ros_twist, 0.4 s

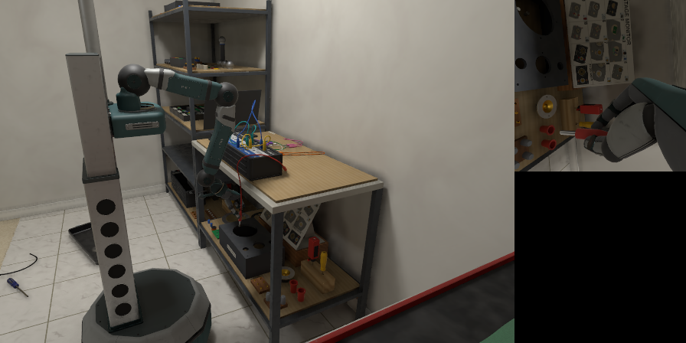R 437 -70 623, 22 -49 -84, 88 47 -4, 1, tips 15 34 124, 16 56 125, 7 44 66. Base. Camera -73 -1338 1339, 40 85 -35, 91 -42 0

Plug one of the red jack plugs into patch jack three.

twist: {linear: {x: -0.089, y: -0.001, z: 0.120}, angular: {x: 0.00, y: 0.05, z: -0.05}}
gripper: {position: 0.000}
thumb: {thumb_x: 0.000, thumb_y: 0.000, thumb_z: 0.000}
index: {index_x: 0.000, index_y: 0.000, index_z: 0.000}
middle: {middle_x: 0.000, middle_y: 0.003, middle_z: -0.007}
cmd_vel: {linear: {x: 0.000, y: 0.000}, angular: {z: 0.000}}
